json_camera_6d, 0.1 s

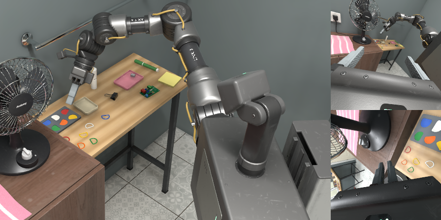R -322 -32 1631, -37 92 11, -4 -14 99, 10. L -122 283 1085, -24 -57 79, 97 -19 16, 110. Camera 1252, 8 -75 -65
{"right": {"position": [-0.322, -0.032, 1.631], "rotation": [-0.930, -0.358, -0.086, -0.039, -0.138, 0.990], "gripper": 0.010}, "left": {"position": [-0.122, 0.283, 1.085], "rotation": [-0.057, -0.803, -0.593, 0.970, -0.186, 0.159], "gripper": 0.110}}

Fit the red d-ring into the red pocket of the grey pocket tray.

{"right": {"position": [-0.317, -0.037, 1.641], "rotation": [-0.911, -0.408, 0.063, 0.201, -0.304, 0.931], "gripper": 0.010}, "left": {"position": [-0.122, 0.283, 1.085], "rotation": [-0.056, -0.803, -0.594, 0.970, -0.185, 0.159], "gripper": 0.110}}
